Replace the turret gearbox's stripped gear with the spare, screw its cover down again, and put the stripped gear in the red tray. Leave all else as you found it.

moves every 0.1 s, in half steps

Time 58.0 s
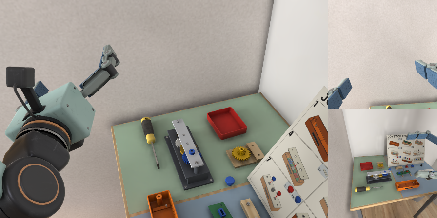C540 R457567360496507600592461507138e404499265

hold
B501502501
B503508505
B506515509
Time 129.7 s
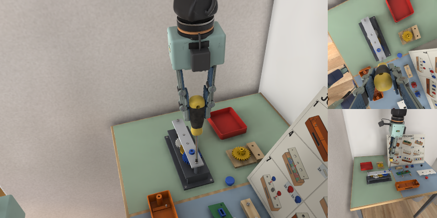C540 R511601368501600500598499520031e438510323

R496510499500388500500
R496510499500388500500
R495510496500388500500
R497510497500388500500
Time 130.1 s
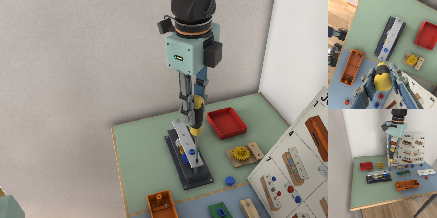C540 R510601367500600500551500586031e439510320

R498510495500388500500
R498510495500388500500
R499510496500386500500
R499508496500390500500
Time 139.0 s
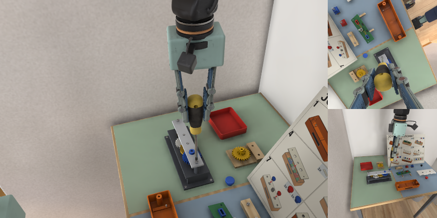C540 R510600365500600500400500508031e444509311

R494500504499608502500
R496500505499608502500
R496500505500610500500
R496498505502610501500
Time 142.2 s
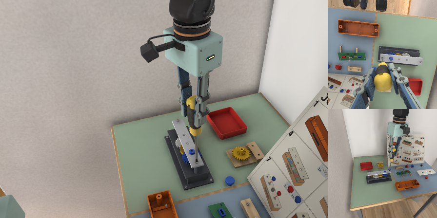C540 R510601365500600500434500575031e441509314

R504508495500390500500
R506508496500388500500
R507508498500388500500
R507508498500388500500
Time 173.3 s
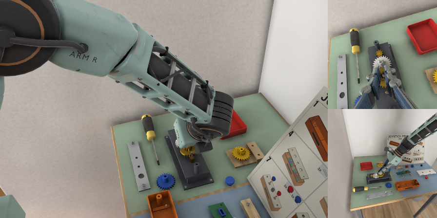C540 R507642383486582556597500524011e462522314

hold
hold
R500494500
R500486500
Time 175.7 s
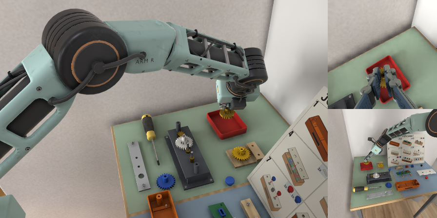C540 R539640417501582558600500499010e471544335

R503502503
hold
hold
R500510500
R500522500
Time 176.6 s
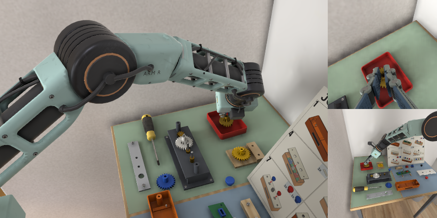C540 R539650417501582558600500499010e474549336

R500520500
R500512500
hold
hold
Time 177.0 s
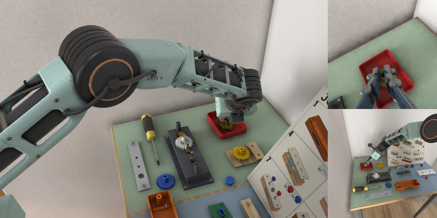C540 R539653417501582558600500499010e474551336

hold
R500502500
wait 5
R500502500500500500519
hold
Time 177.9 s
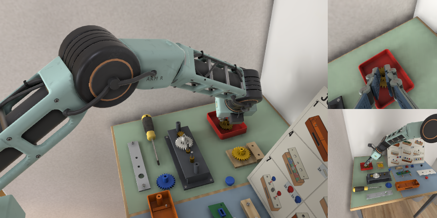C540 R539653417501582558600500499018e474551336

R500500500
hold
hold
R500492500
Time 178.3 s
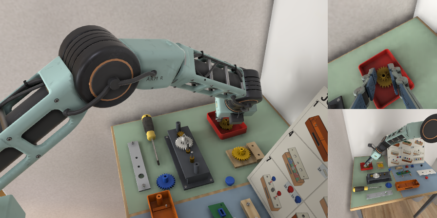C540 R539653417501582558600500499030e474551336

R500482500
R501468498
R500458494
R502454482
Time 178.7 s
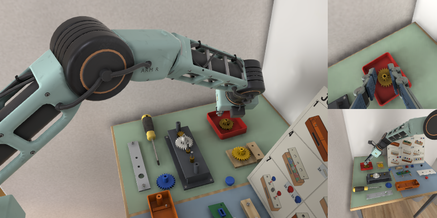C540 R539645416501582558600500499030e473547335

R506456466
R509470444
R511482426
R513492415
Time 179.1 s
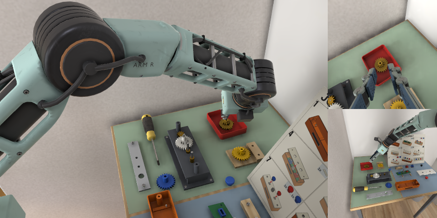C540 R541639402501581558600500498030e472540328

R513496414
R513500420497500501500
R510498434
R508500454
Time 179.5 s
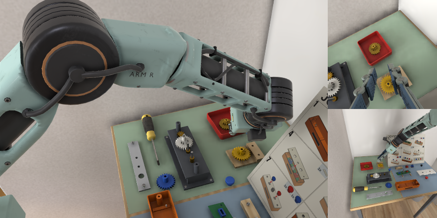C540 R543639388501582557600500498030e473536319

R506500470
R503500486
hold
hold
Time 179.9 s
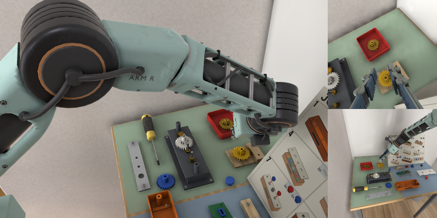C540 R544639383501582557600500498030e473535317

R499500502
hold
hold
R500508500
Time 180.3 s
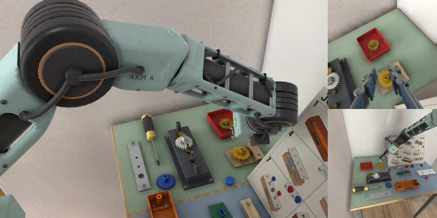C540 R544639384501582557600500498030e473535318

R500518500
R500532500
R500540500
R502540501
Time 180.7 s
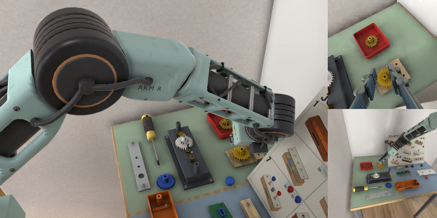C540 R544646384501582557600500498030e475538318

R502530501500498500500
R500518500
R500510500
hold
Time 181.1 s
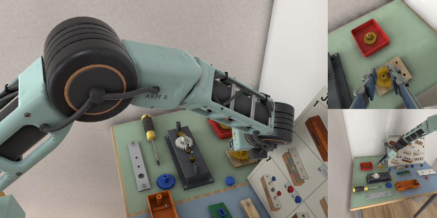C540 R544650384500582557600500499030e477541318

hold
R500500500500500500470
hold
hold
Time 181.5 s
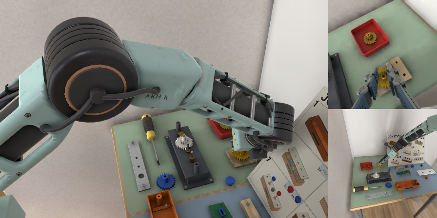C540 R544650384500582557600500499015e477541318

hold
hold
hold
hold
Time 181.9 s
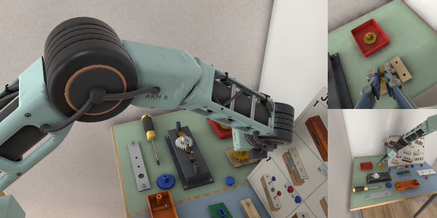C540 R544650384500582557600500499010e477541318

R500496500
R500490500
R500476500
R500466500
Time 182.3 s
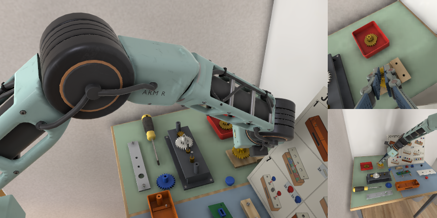C540 R544646384500582557600500499010e476540318

R498466499
R498476499
R500488500
hold
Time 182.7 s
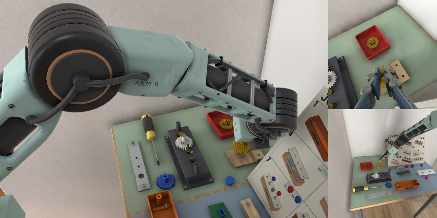C540 R544642384500582557600500499010e474537318

R500500500
hold
R498498499
R489496500500498500500
R477490500500496500500
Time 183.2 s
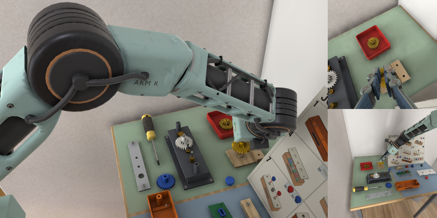C540 R543642384500582557600500500010e474536317

R454480499500492500500
R435472498500488500500
R420468498500484500500
R412470497499482502500
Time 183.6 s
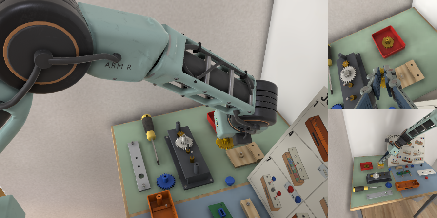C540 R532637383497582557600499506010e467527315

R412476497499482502500
R420486498499484502500
R435496498499488502500
R448502499499490502500
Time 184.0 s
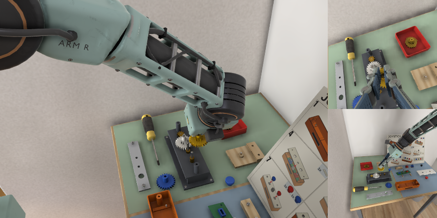C540 R513633383490582556598500519010e459519313

R462504499499492502500
R477502500
R489502500500498500500
hold
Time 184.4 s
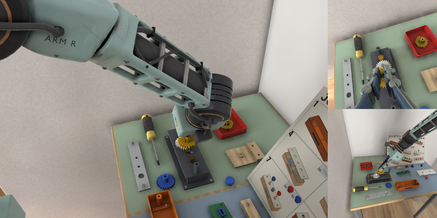C540 R507633383487582556598500522010e457518313

hold
R500506500
R499510502
R499512502500502500500
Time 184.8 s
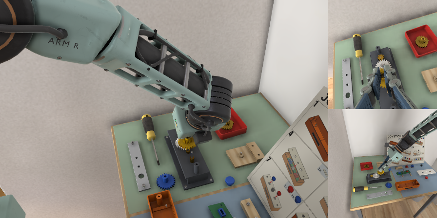C540 R507635383487582556598500522010e458518313

R500510500
R500506500
hold
hold
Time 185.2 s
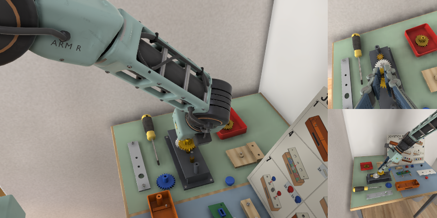C540 R507636383488582556598500522010e458519313

R500510500
R500520500
R500526500
R500526500
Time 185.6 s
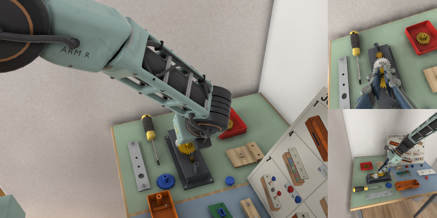C540 R507640383488582556598500522010e460521313

R500520500
R499512502
R500508500
hold
hold
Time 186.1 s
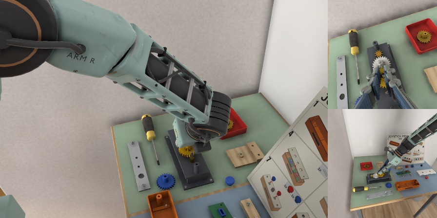C540 R507642383488582556598500522010e462522313

R500504500
R500502500500500500520
hold
R500500500
hold
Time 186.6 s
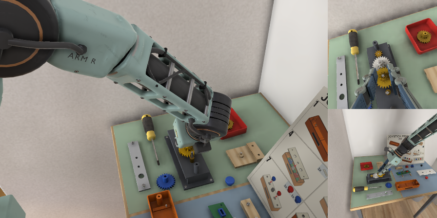C540 R507642383488582556598500522030e462522313

R500498500
R500494500
R500486500
R495478496
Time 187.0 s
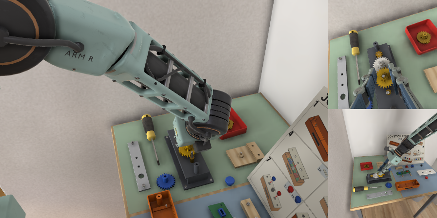C540 R507641383488582556598500522030e461521313

R491474490
R481480476500498500500
R470492464
R457508453
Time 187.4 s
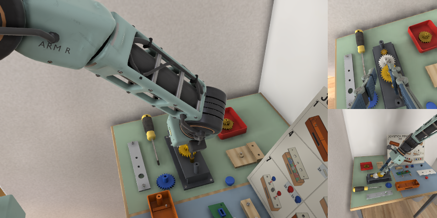C540 R503637379488582556597500522030e456517310

R451520447500498500500
R455526448499496502500
R461526455
R474520470
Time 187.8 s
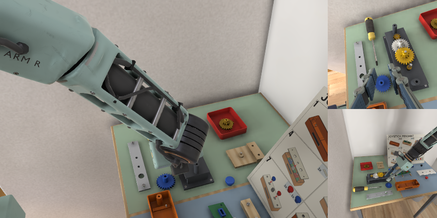C540 R493641368486582556597500524030e454514305

R483512483
R492506493
hold
R500500500500498500500
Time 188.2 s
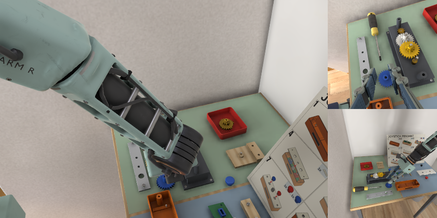C540 R490643366486582556597500524030e454514304

hold
hold
R502508501
R502520501
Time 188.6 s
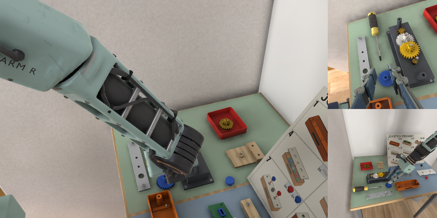C540 R490644366486582556597500525030e455515304

R500532500
R500540500500498500500
R500538500
R502532501
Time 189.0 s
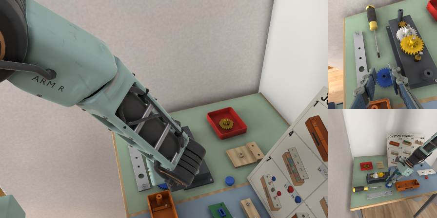C540 R490651366485582556597500526030e461519304

R501520498
R501510498
hold
hold
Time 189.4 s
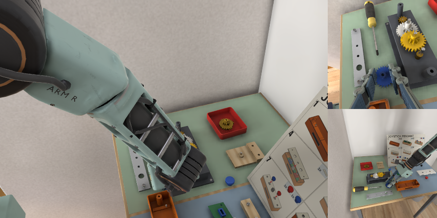C540 R491654366485582556597500526030e463521304

R500500500500500500470
hold
hold
hold
